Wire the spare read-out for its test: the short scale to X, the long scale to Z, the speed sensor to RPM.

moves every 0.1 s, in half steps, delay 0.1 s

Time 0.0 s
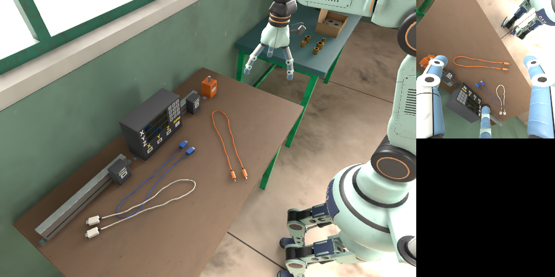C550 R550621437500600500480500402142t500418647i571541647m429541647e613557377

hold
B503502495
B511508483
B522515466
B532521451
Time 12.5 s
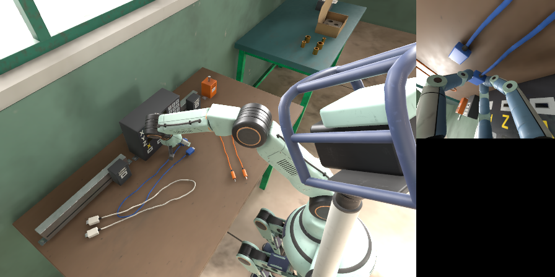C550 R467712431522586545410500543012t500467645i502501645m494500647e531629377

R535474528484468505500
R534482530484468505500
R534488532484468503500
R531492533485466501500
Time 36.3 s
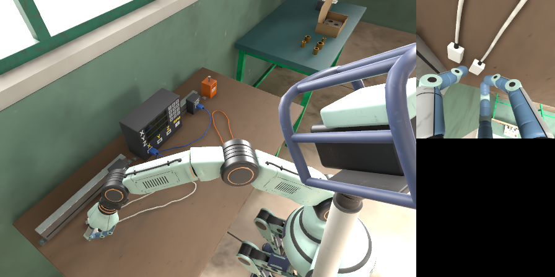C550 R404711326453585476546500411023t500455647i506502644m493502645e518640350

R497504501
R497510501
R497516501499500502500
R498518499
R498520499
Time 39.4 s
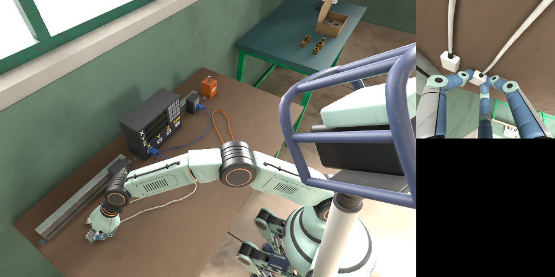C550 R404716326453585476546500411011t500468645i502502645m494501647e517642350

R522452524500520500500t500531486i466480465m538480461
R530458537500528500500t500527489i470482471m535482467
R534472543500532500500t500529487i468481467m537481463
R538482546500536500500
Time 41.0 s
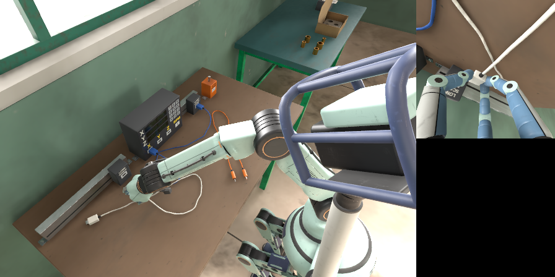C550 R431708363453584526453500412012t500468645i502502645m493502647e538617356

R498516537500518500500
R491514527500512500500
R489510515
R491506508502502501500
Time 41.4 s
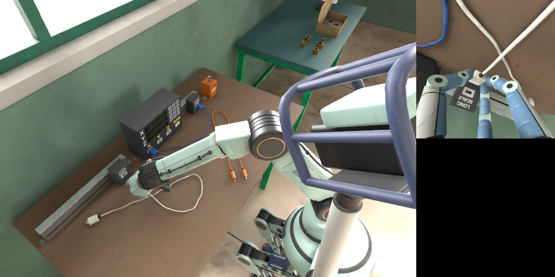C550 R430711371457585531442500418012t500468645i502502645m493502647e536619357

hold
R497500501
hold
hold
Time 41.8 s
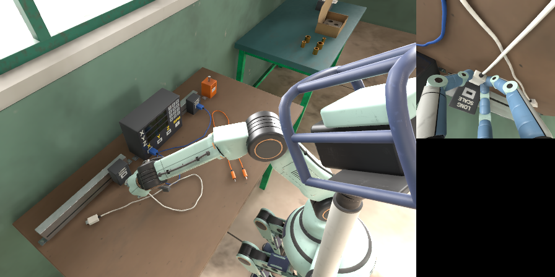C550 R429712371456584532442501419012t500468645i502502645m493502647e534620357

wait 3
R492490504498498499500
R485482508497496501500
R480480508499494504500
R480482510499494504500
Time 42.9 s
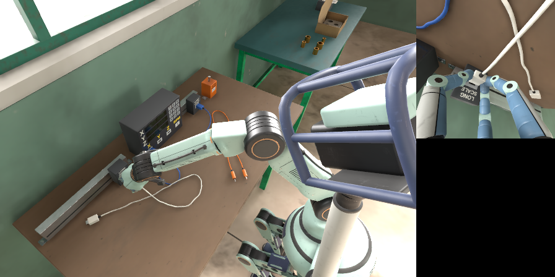C550 R423707374454584529445499416012t500468645i502502645m493502647e533622359

R492500506
R492500506
R490500505
R489500507
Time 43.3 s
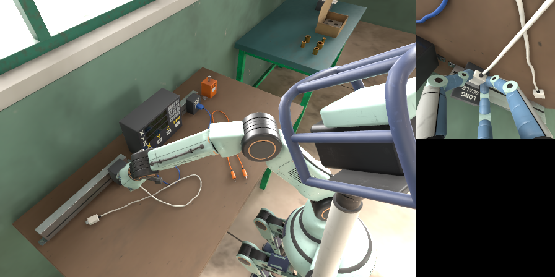C550 R421707376454584529445498416012t500468645i503502645m494502647e532623359

R489500509t500531485i466480464m539480460
R489500509t500534482i463479458m541478454
R489502509t500538479i461477452m543477447
R489502509m543477448
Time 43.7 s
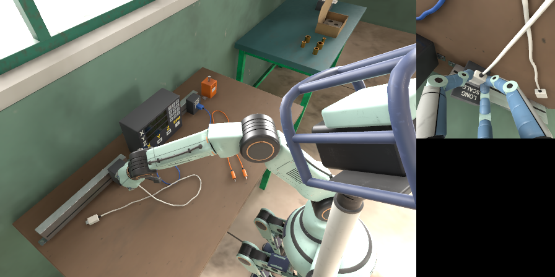C550 R420707376454584529445499416011t500468645i503502645m494502647e531625359

R487502508t500537480
R487502508
R491500508
R489500509
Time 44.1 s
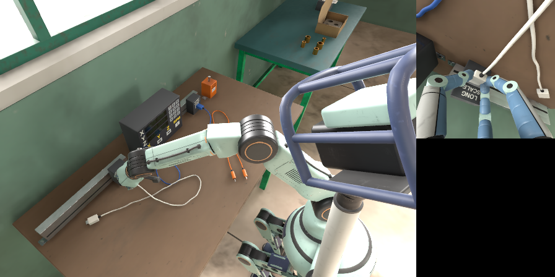C550 R419707377454584529445499417011t500469645i503502645m494502647e530625359

hold
hold
hold
R494500504
R499500502
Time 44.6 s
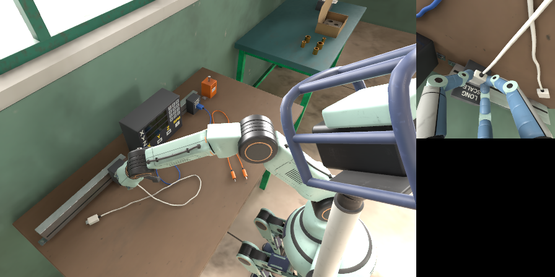C550 R419707377454584529445498417011t500469645i503502645m494502647e530626359

R503500499
R503500499
R503500499
hold
R503500499
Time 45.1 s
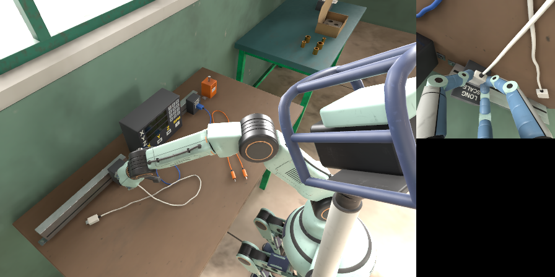C550 R420707377454584529445499416011t500469645i502502645m494502647e530625359

hold
Rt500519492i472483472m533483468
Rt500480500i500499498m504499496
Rt500473498
Rt500472498i499501498
Rt500491499
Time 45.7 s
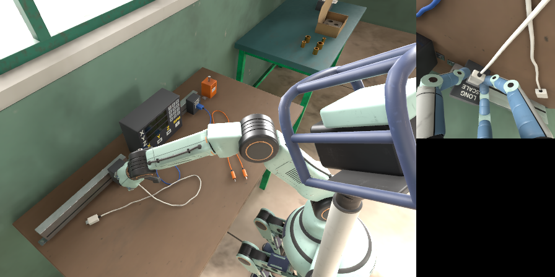C550 R420707376454584529446499416023t500454645i504501644m492502647e530625359

Rt500508502
Rt500513503
Rt500510502
hold
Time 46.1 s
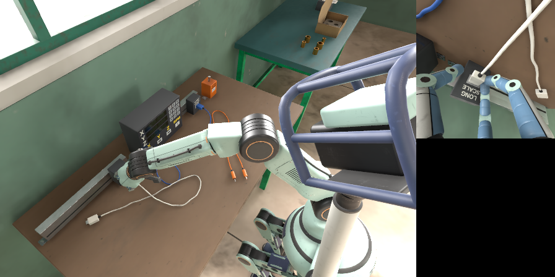C550 R420707377454584529445499416026t500450645i505502644m493503646e531625359

hold
hold
R505484491500498500500
R506468481500494500500
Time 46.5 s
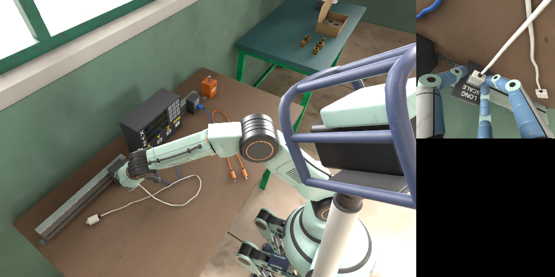C550 R420707376454584529445499416023t500455646i505502644m493503646e531625359

R502462467500484500500
R495468456500474500500m505499497
R489478450500468500500
R483488450500466500500
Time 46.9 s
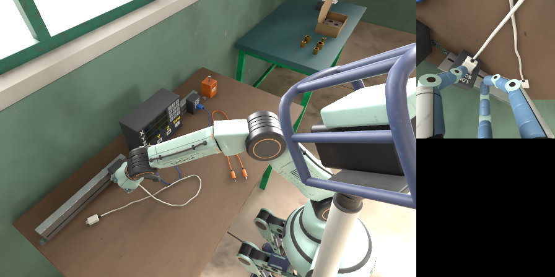C550 R420700368450584522458499409023t500455646i505502644m493502646e534621358

R480496451500464500500
R480502453501464498500
R479502455501464498500
R481502456500464500500
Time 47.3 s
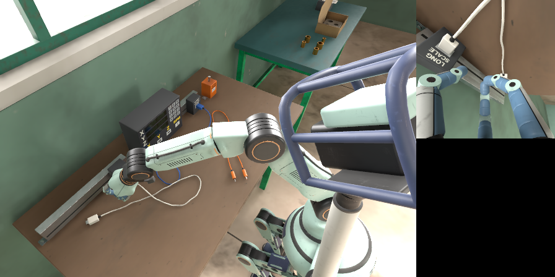C550 R415699357447584508484499401023t500455646i505502644m493502646e533622357

R480500458500464500500
R481502460500464500500
R480504458500464500500
R478502457500464500500
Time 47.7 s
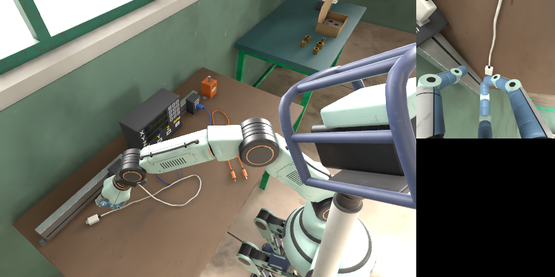C550 R411699347447584494511500401023t500455646i505502644m493502646e530625356

R474510458500464500500
R471520461500464500500
R471530474500468500500
R473534487500472500500
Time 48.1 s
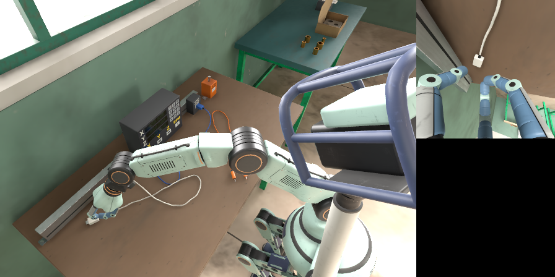C550 R406702338450585480537500407023t500455646i505502644m493502646e523632355

R477532499500480500500
R482528505500486500500
R488522504
R494514504
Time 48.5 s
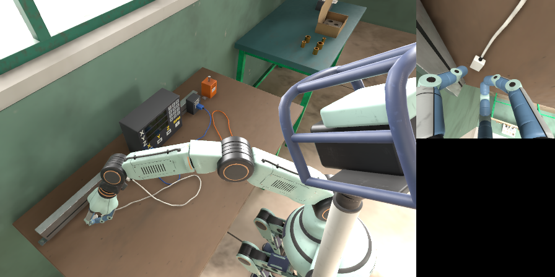C550 R401709338454585474550500413023t500455646i505502644m493502646e517643355

R497508503
hold
hold
hold
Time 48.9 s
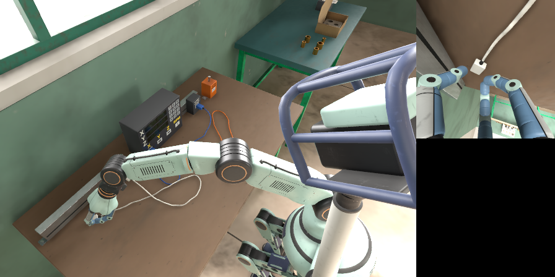C550 R401711338454585474550500413023t500455646i505502644m493502646e516645356

R500506500500498500500
R498510499
R498516499
R498518499
R498520499
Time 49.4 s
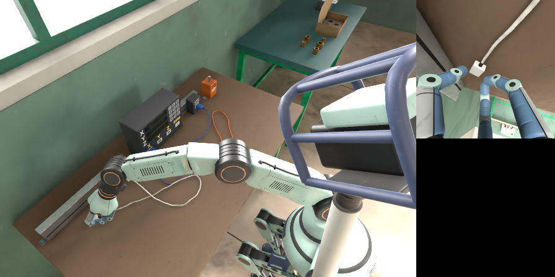C550 R400713338454585473550500414023t500455646i505502644m493502646e515646356

R500520500
R500518500
R500512500
R500508500t500500501
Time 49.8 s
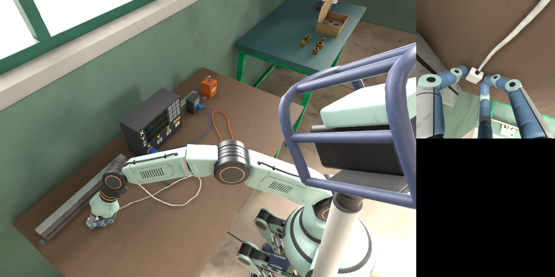C550 R400717338454585473550500414022t500455646i505502644m493502646e514647356

R500508500
Rt500501501
hold
Rt500505500i500501503m503500501
hold
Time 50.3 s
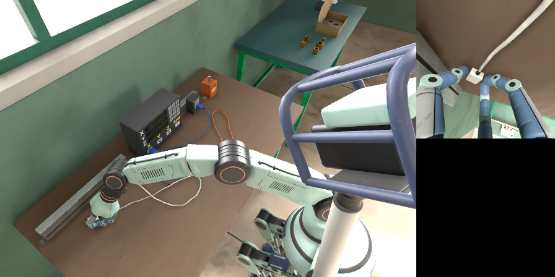C550 R400717338453584474550501414022t500456647i505502644m493502646e515647356

Rt500505500i499501503m504499501
Rt500505500m505499499
Rt500505500i500501501
Rt500506500
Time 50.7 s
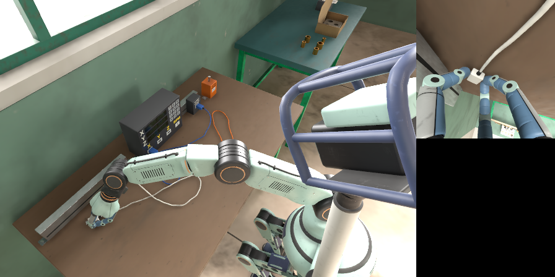C550 R400716338453585474550501414019t500460647i503501646m491503649e515647356

Rt500506500
Rt500506500
Rt500506500
Rt500509497i491495494m515494491
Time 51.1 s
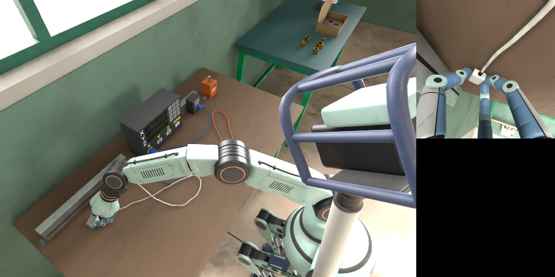C550 R400716338453584474550501414017t500463647i504502646m491503649e515647356

Rt500525490i474485478m532484474
Rt500538480i462479457m543477452
Rt500539478i461478451m544477446
Rt500539479i461478452m544477447
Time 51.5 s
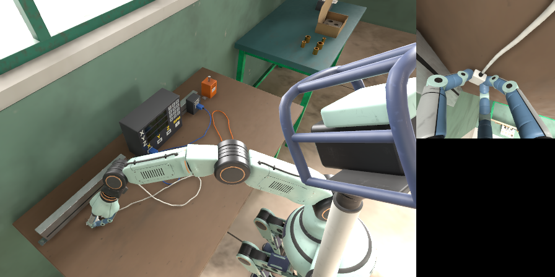C550 R400717338453584474550501414012t500467646i502501645m493501647e515647356

hold
R503504497t500537480
R511490497
R525472502499502497500
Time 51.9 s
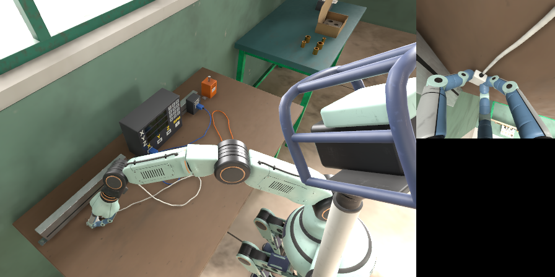C550 R401717338454585474550501414011t500468645i502501645m493501647e515647356

R547456517498508499500t500535482i463478456m543478451
R568452531500516500500t500530486i467481465m539480460
R581458543500522500500t500529487i468481467m538481463
R586468551501524498500t500532484i465480461m541479456
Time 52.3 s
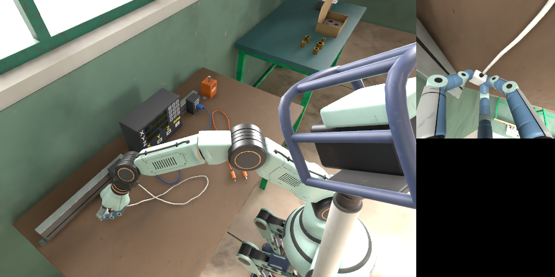C550 R412708343451584477543500410012t500468645i502501645m493501647e524632358

R591476557501528498500t500536481i462478455m543478450
R590482561501530498500t500537480i461478452m544477447
R586486564501532498500
R583488567501534498500
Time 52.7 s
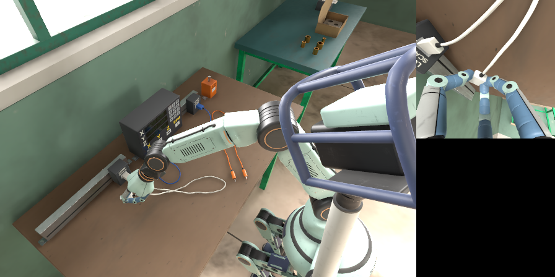C550 R431703356448584488522500402011t500468645i502502645m493501647e541615361

R579492572501534498500
R575496579501534498500
R568500583501534498500
R562506586501534498500
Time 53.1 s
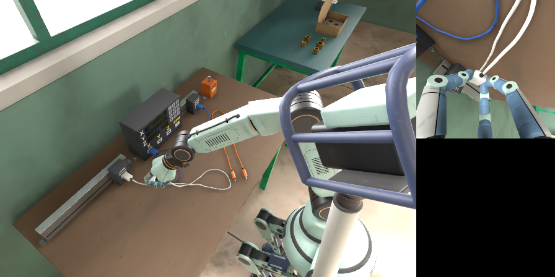C550 R448701373447585502496500400011t500468645i502502645m493501647e556606363

R559510591501534498500
R551512595502534501500
R544514598502534501500
R539518599501532498500
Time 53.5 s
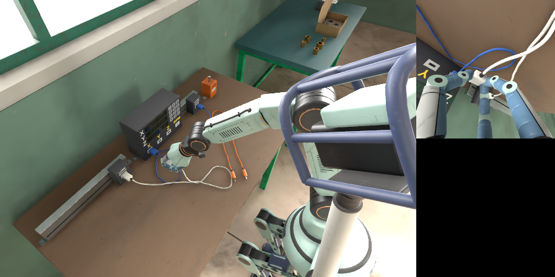C550 R460703393448584515471500404011t500468645i502502645m493501647e563603365

R534522602501530498500
R530522602503528499500
R522520593503524499500
R512520580500518500500
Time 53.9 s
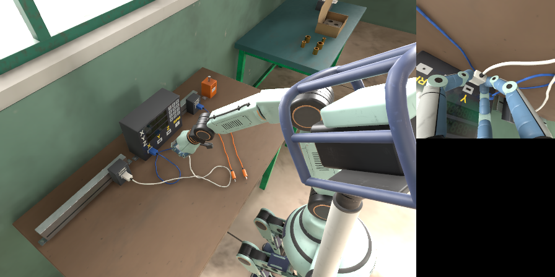C550 R468708416454585526451500413011t500468645i502502645m493501647e562604369

R502518559500512500500
R495516542502508501500t500532484i465479461m541479456
R491510527t500527489i470482470m537481466
R491506514
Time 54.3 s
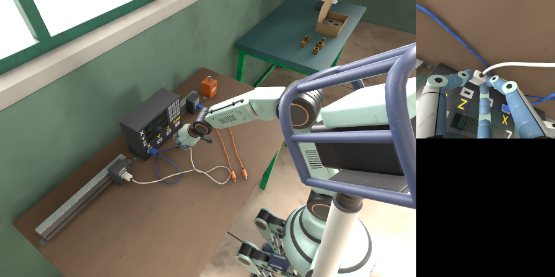C550 R468712428456585530444500417011t500468645i502501645m493501647e558608374

R494504506
hold
hold
hold
R500500500
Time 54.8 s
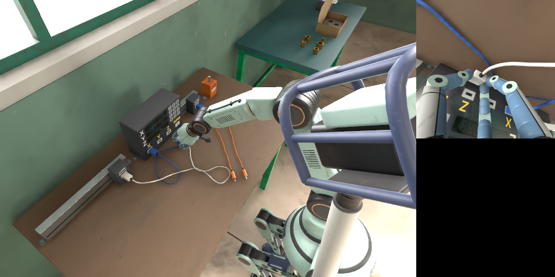C550 R466713429456584530444500417012t500468645i502501645m493501648e556609375

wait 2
R493490502
R484480503501498503500
R479476506501496503500
R480478508501494503500
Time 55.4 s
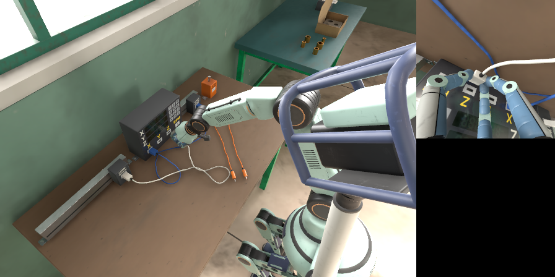C550 R464710429455584530445500417012t500468645i502501645m493501648e556609375

R482488509
R485496508
R489500507
R491500508
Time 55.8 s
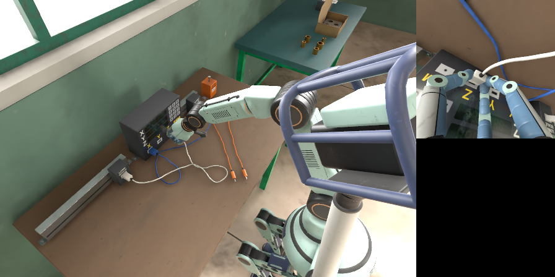C550 R460707431453583530447500415012t500468645i502501645m493501648e555610376

R491500508
R492500506
R492500506
R489500507t500529487i468481467m538481462
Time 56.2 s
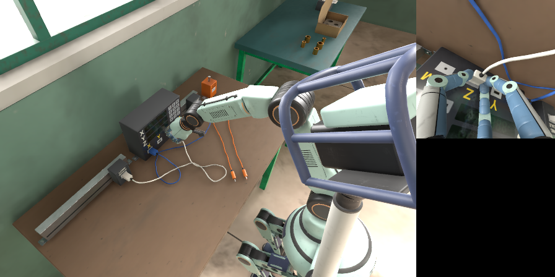C550 R459707432454583530447500415012t500468645i502501645m493501648e553611377

R487500508t500533484i465480461m541479456
R487500508t500536481i462478455m543478450
R487500508t500538480i461478452m544477447
R487500508t500537480
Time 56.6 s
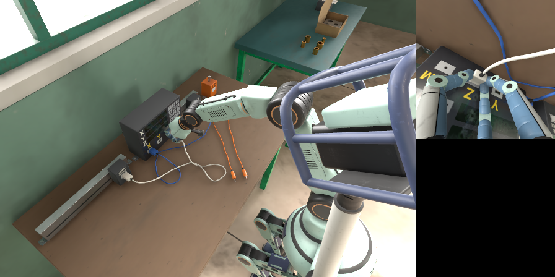C550 R458707433454584530446500416011t500468645i502502645m494501647e552612377

R486502510
R486502510
R484502511i461477452
R484502511
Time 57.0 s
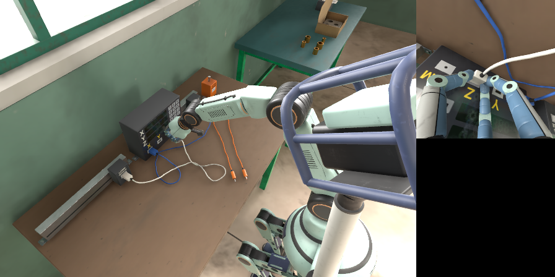C550 R458707433454584530446500416011t500469645i502502645m494502647e552612377

R486502510
hold
hold
R492500504
R497500501
